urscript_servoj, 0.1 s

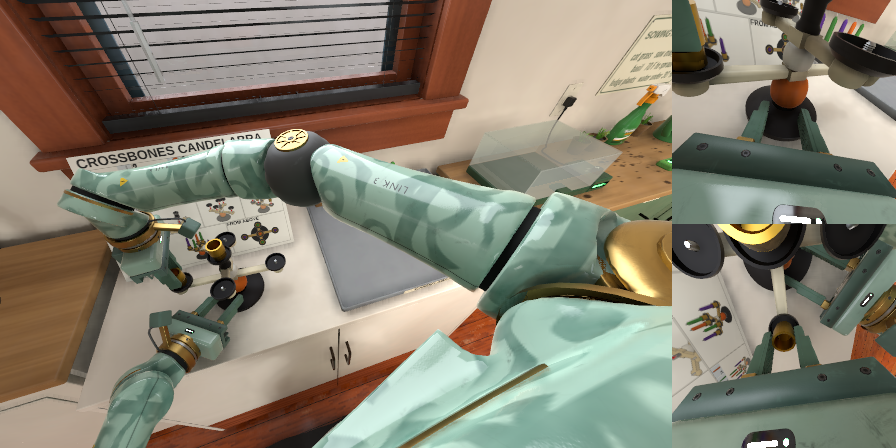R joints 96 -9 -101 50 -114 94 -45, 558 63 111, 1 1 -100, -97 25 0, 29. L joints 18 20 -38 98 64 -29 149, 499 0 27, 57 -76 -30, -80 -60 0, 41. Torso joints 279. Base. Head -37 48. Camera 152 -46 552, 54 -40 -74, -60 -80 0
servoj([1.6730, -0.1500, -1.7667, 0.8712, -1.9925, 1.6361, -0.7836]) # right
rq_move(188) # right
servoj([0.3195, 0.3422, -0.6610, 1.7109, 1.1158, -0.4981, 2.6052]) # left
rq_move(160) # left
set_torso([0.279])
set_base([0.000, 0.000, 0.0000])
set_head([-0.6388, 0.8334])

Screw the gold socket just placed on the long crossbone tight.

servoj([1.6555, -0.1554, -1.7283, 0.8496, -2.0412, 1.6728, -0.3672]) # right
rq_move(254) # right
servoj([0.3207, 0.3339, -0.6606, 1.6953, 1.1009, -0.5159, 2.6167]) # left
rq_move(162) # left
set_torso([0.278])
set_head([-0.6375, 0.8338])
